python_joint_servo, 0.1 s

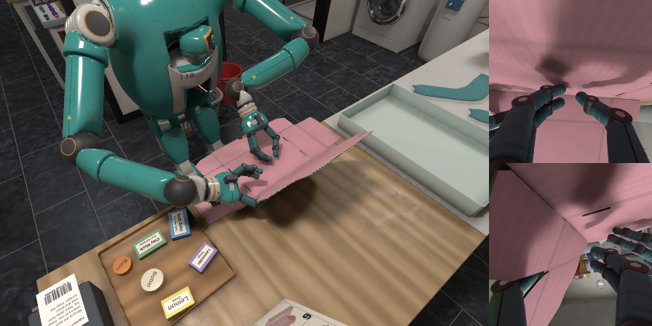R joints 44 45 -31 81 109 -50 -149, 561 -111 858, 28 86 -42, -93 36 12, 60, tips 0 -39 146, 12 38 146, -12 38 147. L joints 75 34 -88 115 11 -86 12, 481 14 826, 76 -8 -64, 9 100 -2, 15, tips 0 17 145, 12 -15 146, -12 -16 147. Torso joints 465. Base. Camera 875 -452 1480, -49 44 -75, 68 73 -2
right.servo_j([0.769, 0.777, -0.536, 1.411, 1.910, -0.876, -2.608])
right.gripper.move(0.060)
right.move_thumb(0.000, -0.039, 0.146)
right.move_index(0.012, 0.038, 0.146)
right.move_middle(-0.012, 0.038, 0.147)
left.servo_j([1.309, 0.585, -1.532, 2.000, 0.192, -1.506, 0.218])
left.gripper.move(0.015)
left.move_thumb(0.000, 0.017, 0.145)
left.move_index(0.012, -0.015, 0.146)
left.move_middle(-0.012, -0.016, 0.147)
torso.move(0.465)
base.move(0.000, 0.000, 0.000)

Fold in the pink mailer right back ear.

right.servo_j([0.774, 0.774, -0.532, 1.397, 1.914, -0.883, -2.617])
right.gripper.move(0.059)
right.move_thumb(0.000, -0.039, 0.145)
right.move_index(0.012, 0.038, 0.147)
left.servo_j([1.305, 0.577, -1.541, 1.980, 0.195, -1.500, 0.215])
left.gripper.move(0.023)
left.move_index(0.012, -0.032, 0.150)
